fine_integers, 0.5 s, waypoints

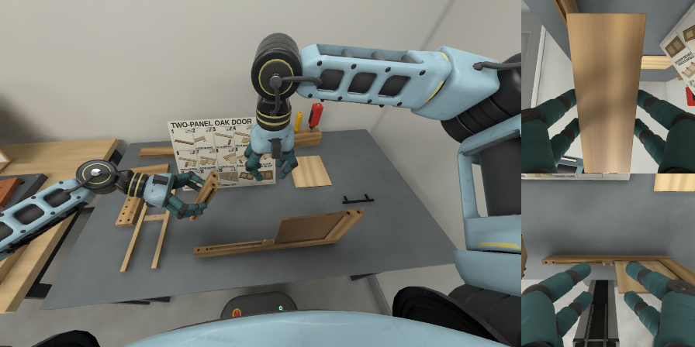R 399 -54 348, 0 0 -100, 1 -100 0, 36, tips 19 -26 131, 19 26 131, -19 26 131, -19 -26 131. L 402 134 245, -1 -86 -51, 100 0 -1, 51, tips 19 32 130, 19 -35 131, -19 -35 131, -19 33 131. Base. Camera 136 -4 666, 62 -7 -78, -10 -99 0
39865,-5370,34833,-31410,-135,-56,3588,1859,-2566,13125,1857,2642,13143,-1857,2614,13141,-1857,-2575,13136,40243,13366,24469,15964,15961,-9108,5120,1862,3214,13029,1857,-3526,13092,-1857,-3497,13091,-1857,3259,13060,0,0,0

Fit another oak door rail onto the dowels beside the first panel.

39455,-5604,34955,-31397,-135,-116,3559,1859,-2570,13121,1857,2648,13137,-1857,2555,13128,-1857,-2560,13128,39817,13151,24684,16001,15933,-9025,3634,1857,409,12089,1857,978,11197,-1857,1016,11205,-1857,-1041,11195,-8553,-3603,37
